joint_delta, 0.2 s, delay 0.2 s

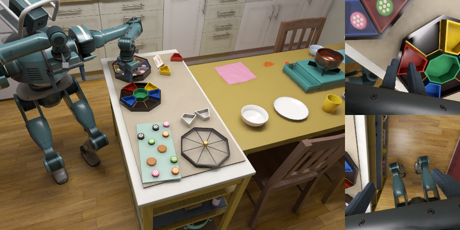R joints 125 11 -88 92 -55 97 -97, 352 21 254, 0 0 -100, 0 -100 0, 110. L joints 92 96 -77 139 101 -99 145, 262 348 82, 0 0 -100, 98 18 0, 20. Torso joints 258. Base. Camera 1279 -212 937, -54 47 -70, 62 78 5

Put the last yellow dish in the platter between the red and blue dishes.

R498500502500498501501500 L545600451382463474459500 B500500500
